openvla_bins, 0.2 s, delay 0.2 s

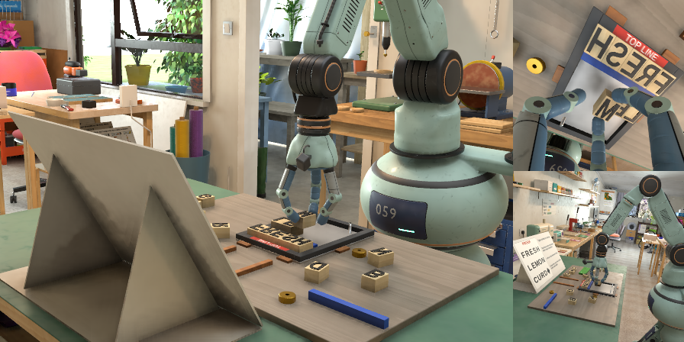R 98 78 1174, -2 97 23, -71 -17 68, 40, tips 0 -27 147, 25 14 147, -24 14 147. Base. Camera 412, 2 -97 -23

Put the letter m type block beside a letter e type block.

128 134 130 128 128 128 45 128 128 128 128 128 128 128 128 128 128 128 128
